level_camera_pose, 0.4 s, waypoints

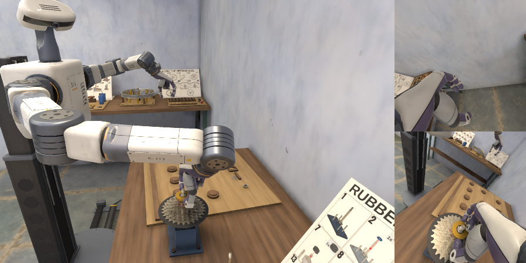R -36 388 512, -19 98 -4, -24 -1 97, 26, tips 16 18 107, 17 75 108, 6 44 74, -10 40 66, -21 39 59. L -170 289 1314, 1 100 -1, -81 1 -58, 55, tips 15 -12 124, 24 -82 125, 7 -82 125, -10 -40 66, -21 -39 59. Base. Camera 526, 0 36 93, 100 0 0
R491597378481598496476499597026t500500500i500500500m500500500r500500500l500500500 L457572578501600499419501442055t500500500i500500500m500500500r500500500l500500500 B500500500

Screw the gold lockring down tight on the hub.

R491597378481598493465500594027l499500500 L457573578501600499419501442056l500499500 B500501500
